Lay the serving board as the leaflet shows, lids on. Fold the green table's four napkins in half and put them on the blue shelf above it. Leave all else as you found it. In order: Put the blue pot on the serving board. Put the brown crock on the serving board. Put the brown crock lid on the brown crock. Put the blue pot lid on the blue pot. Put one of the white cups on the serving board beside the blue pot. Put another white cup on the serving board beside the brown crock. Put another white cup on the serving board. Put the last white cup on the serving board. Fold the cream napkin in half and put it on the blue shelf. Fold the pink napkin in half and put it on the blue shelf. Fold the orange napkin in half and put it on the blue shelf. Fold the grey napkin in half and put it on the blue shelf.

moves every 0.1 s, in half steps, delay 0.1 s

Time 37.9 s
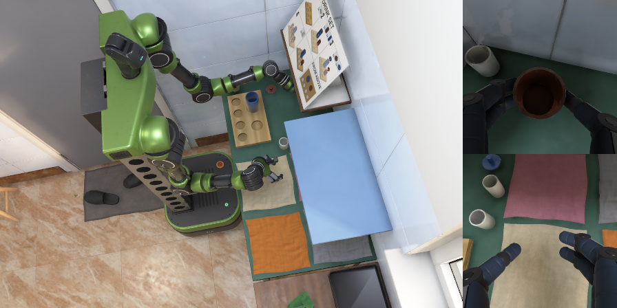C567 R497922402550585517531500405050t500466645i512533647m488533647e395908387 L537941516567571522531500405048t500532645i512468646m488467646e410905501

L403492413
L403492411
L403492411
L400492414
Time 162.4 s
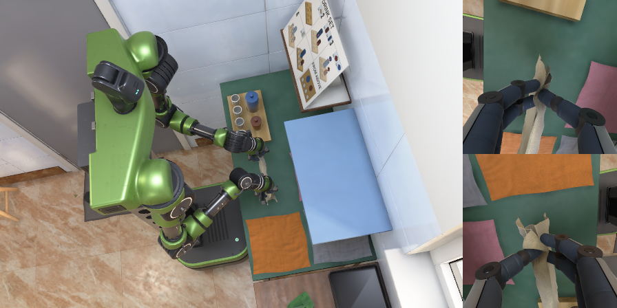C567 R486925376509600501401509492000t500495641i512508645m488507645e401867315 L478925421508600503596491526000t500506641i512492645m488491645e379868452

hold
hold
hold
hold
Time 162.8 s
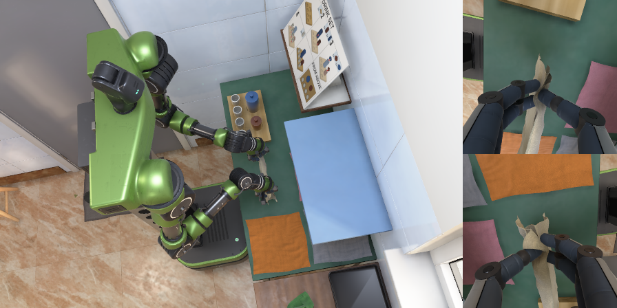C567 R486925376509600501401509492000t500495641i512508645m488507645e401867315 L478925421508600503596491526000t500506641i512492645m488491645e379868452

hold
hold
hold
hold
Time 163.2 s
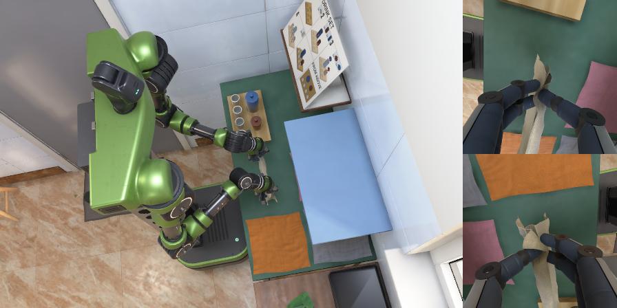C567 R486925376509600501401509492000t500495641i512508645m488507645e401867315 L478925421508600503596491526000t500506641i512492645m488491645e379868452

hold
hold
hold
R502486498500500498500 L504486501500500498500
R508472500 L508472502501500496500
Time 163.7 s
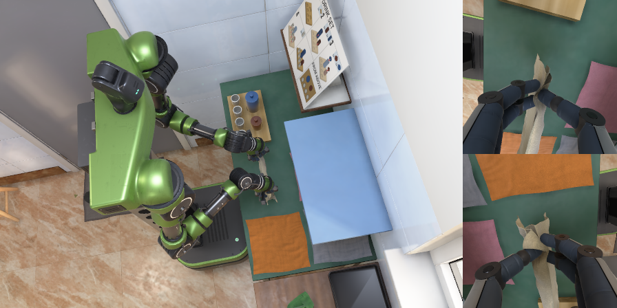C567 R486925376509600501401509492000t500495641i512508645m488507645e401867315 L478925421508600503596491526000t500506641i512492645m488491645e379868452

R514448501501498494500 L516448503501500494500
R520430502500498492500 L521430505502500492500
R526412504500496490500 L528412504502500490500
R530400505500498490500 L532400505502500490500
